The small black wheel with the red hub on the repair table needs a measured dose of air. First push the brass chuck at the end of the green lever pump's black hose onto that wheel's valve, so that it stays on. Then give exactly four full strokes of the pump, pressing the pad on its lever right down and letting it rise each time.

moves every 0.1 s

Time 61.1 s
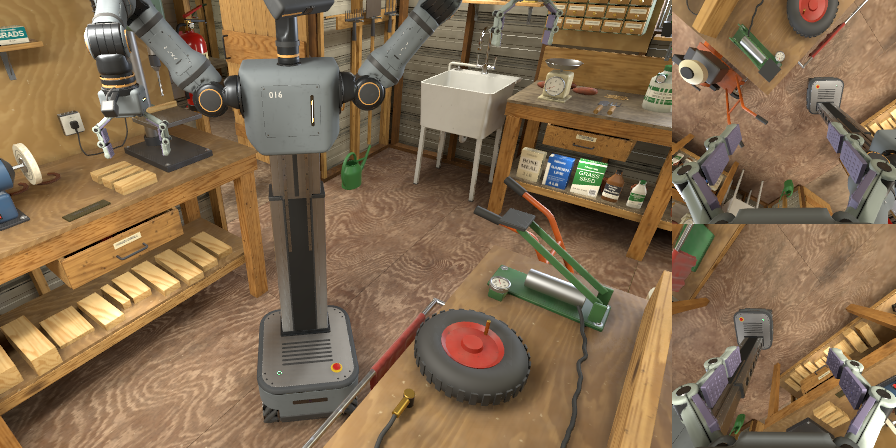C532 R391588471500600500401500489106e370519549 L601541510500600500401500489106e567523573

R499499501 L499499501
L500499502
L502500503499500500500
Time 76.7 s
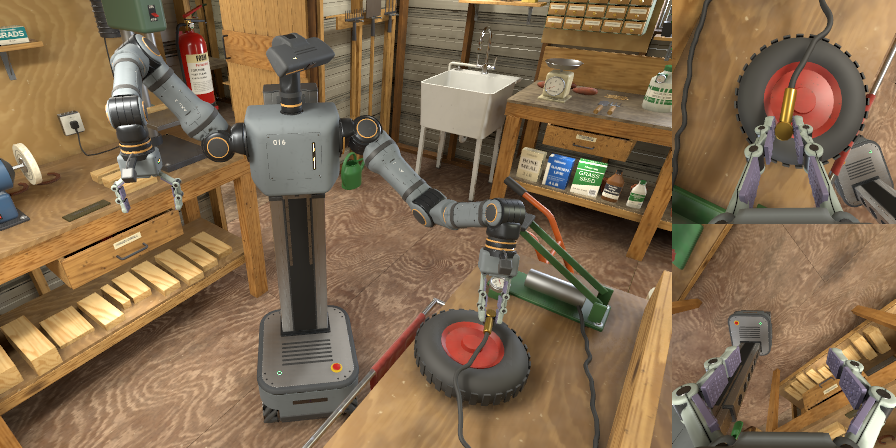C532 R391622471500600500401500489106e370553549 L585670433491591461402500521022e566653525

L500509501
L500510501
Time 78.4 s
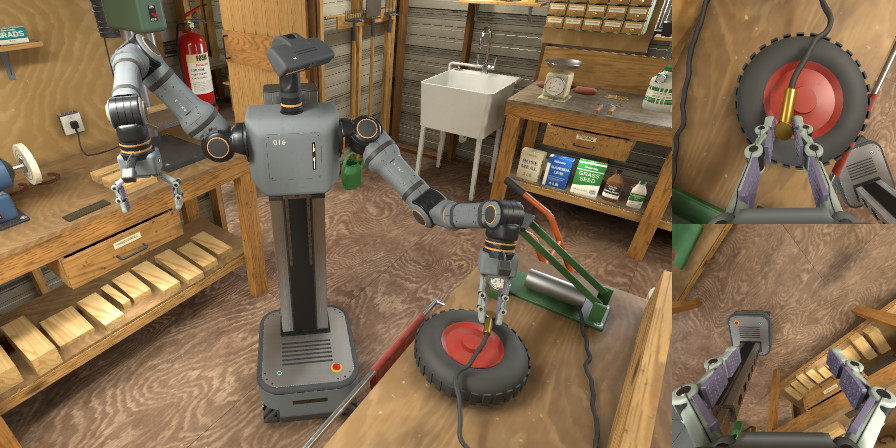C532 R391622471500600500401500489106e370553549 L585670433492591460402500521023e566653525

hold
hold
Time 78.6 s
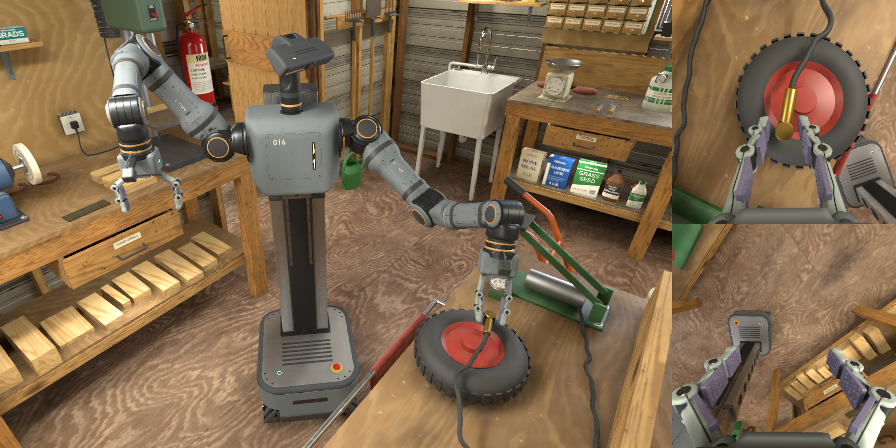C532 R391622471500600500401500489106e370552549 L585670433492591460402500521040e566653525

hold
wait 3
R499498501 L499498502
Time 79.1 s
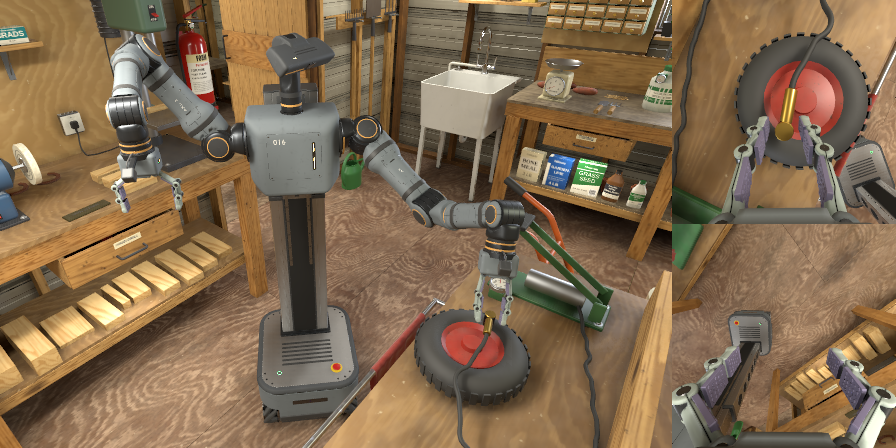C532 R391622471500600500401500489106e370552549 L585670433492591460402500521039e566653525

R499495501e501495498 L499495501e499496499
R500490501e501490498 L500489501e499490499
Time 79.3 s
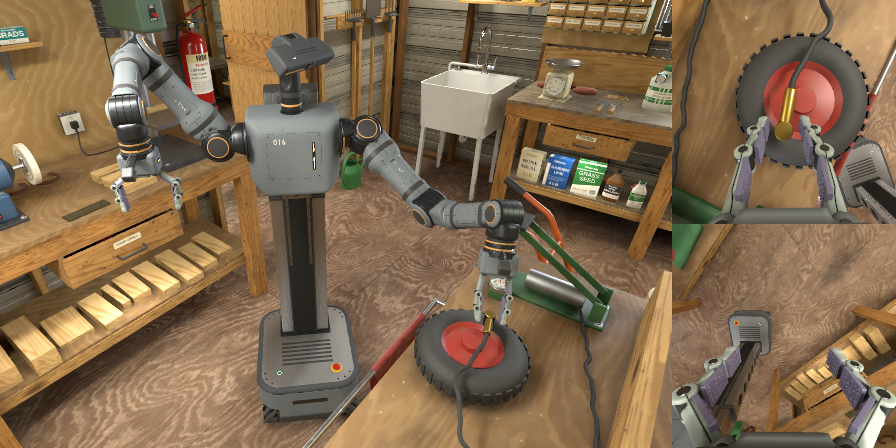C532 R391621471500600500401500489106e370552549 L585670433492591460402500521039e566653525

R500485502e501484498 L500483501e499484499
R500480502e501479498 L500479502e499479499
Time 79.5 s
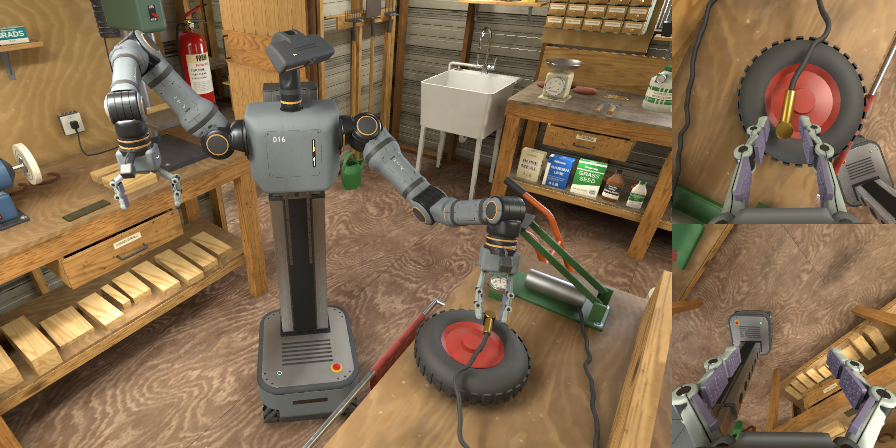C532 R391619471500600500401500489106e370549549 L585667433492591460402500521039e566650525

R499474502e502475498 L499474502e499476498
R499470501e504473499 L499470501e499473497
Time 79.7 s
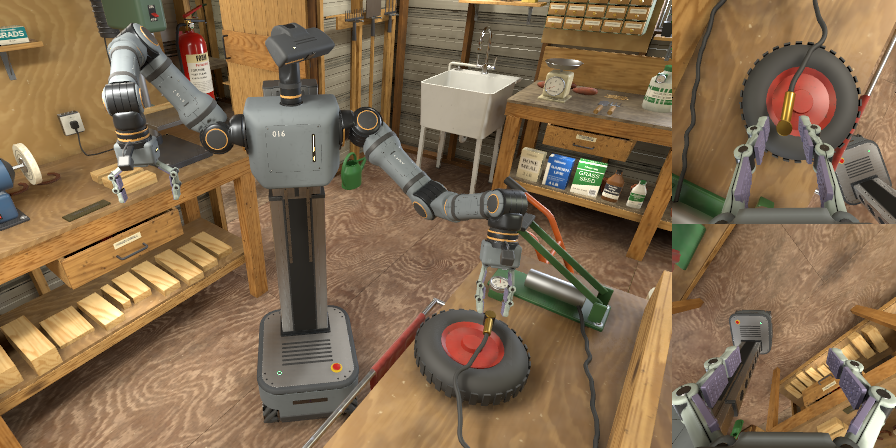C532 R391614471500600500401500489106e370545550 L585662433492591460402500521039e566646525

R499471501e504474499 L500470501e499473497
R500472501e503474499 L500472501e499474497
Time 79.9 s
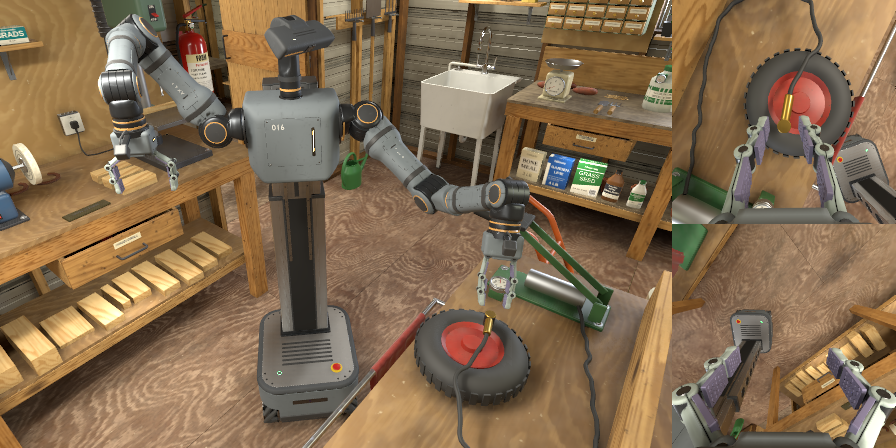C532 R391608471500600500401500489106e371540550 L585657433492591460402500521039e566641525

R500475501e502475498 L500474501e499475498
R499475501e502475498 L499475501e499476498
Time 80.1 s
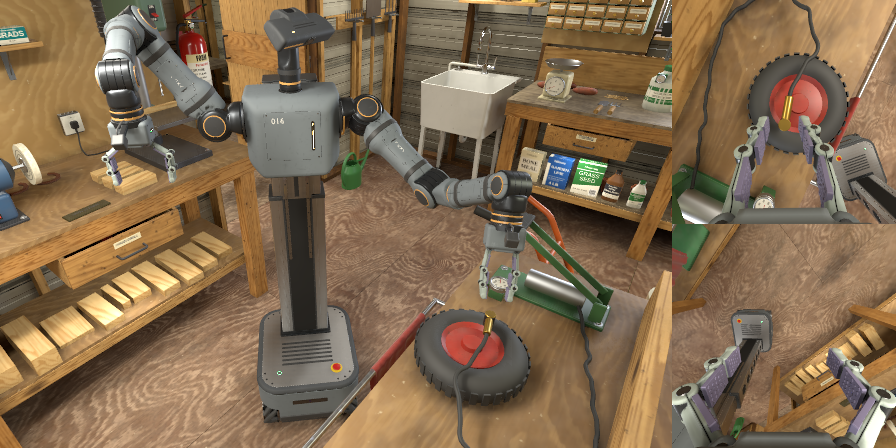C532 R391603471500600500401500489106e371535550 L585652433492591460402500521039e566636525

R499477502e501476498 L499477502e499477499
R499476502e501476498 L499476502e499476499
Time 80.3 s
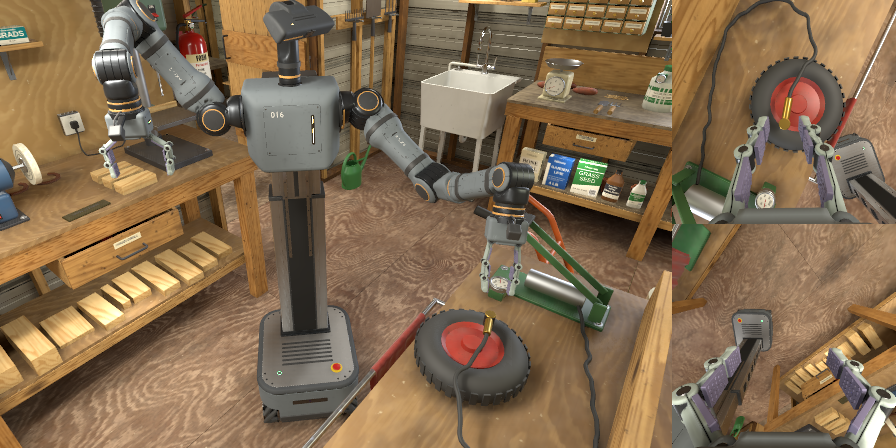C532 R391599471500600500401500489106e371531550 L585647433492591460402500521039e566631525

R500475502e502475498 L500474501e499475498
R500476501e502475498 L500475501e499475498
